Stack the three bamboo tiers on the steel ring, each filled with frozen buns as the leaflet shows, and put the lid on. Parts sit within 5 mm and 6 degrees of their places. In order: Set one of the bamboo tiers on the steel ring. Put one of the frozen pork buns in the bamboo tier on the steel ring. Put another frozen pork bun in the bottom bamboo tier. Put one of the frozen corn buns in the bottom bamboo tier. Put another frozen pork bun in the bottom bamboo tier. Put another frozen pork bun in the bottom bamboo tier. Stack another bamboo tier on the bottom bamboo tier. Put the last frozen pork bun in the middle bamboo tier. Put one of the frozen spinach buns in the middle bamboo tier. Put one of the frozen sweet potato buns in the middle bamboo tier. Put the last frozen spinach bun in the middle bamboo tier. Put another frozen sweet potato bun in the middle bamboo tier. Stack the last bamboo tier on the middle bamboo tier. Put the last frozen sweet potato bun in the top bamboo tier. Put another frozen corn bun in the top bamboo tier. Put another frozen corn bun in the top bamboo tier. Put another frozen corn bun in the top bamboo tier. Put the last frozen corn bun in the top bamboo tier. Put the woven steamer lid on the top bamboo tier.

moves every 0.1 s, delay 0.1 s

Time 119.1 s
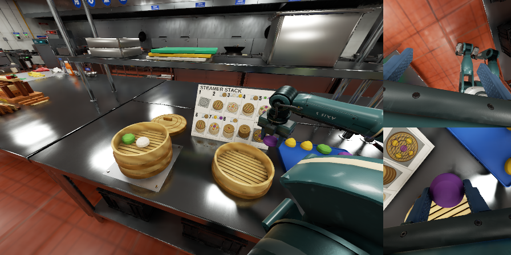C534 R585587361523596517562500421053e620536292 L371517252499600499585501553110e400483185 E468534

R443491510500492500500
R443491510501492500500
R443491510500493501500
R442491510500493500500
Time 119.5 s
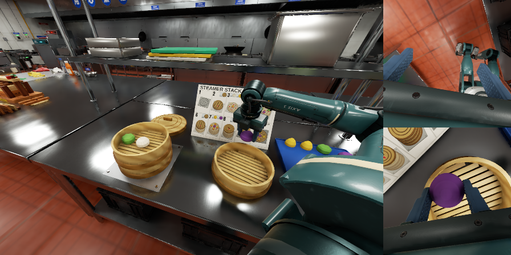C534 R561584365521596520570499429053e610538310 L371517252499600499585501553110e400483185 E468534

R441492510500492500500
R443492509500492500500e460499535 Le500501500
R442491509500492501500e457496531
R442490510501492500500
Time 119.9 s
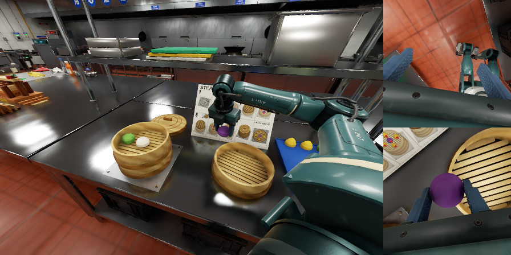C534 R534580369518596521578499438053e594539327 L371517252499600499585501553110e400483185 E468534

R442492509500492500500
R441493510500491501500
R442493510500489501500
R442494510501489500500
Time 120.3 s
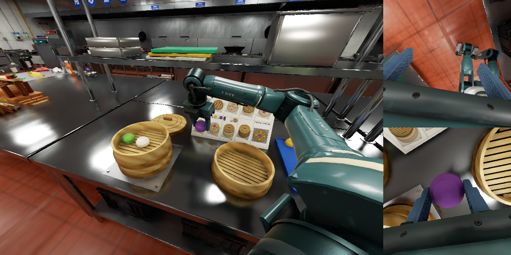C534 R509576373515596523585499448053e574537338 L371517252499600499585501553110e400483185 E468534

R442496509501491500500
R442499509501493501500
R441500510501494501500
R441502510501494500500
